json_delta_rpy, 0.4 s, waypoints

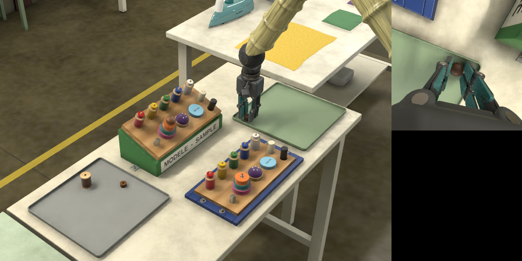R 588 -661 35, 0 0 -100, 89 -46 0, 27. Base. Camera 578 1019 1204, 9 -80 -60, -99 -11 0

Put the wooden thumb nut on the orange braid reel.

{"arm": {"position": {"x": 0.7, "y": 2.6, "z": 21.4}, "rotation": {"roll": 0.1, "pitch": 0.0, "yaw": 2.7}, "grip": 0.00}, "base": {"forward": -0.1, "left": 0.0, "turn_left": 0.0}}
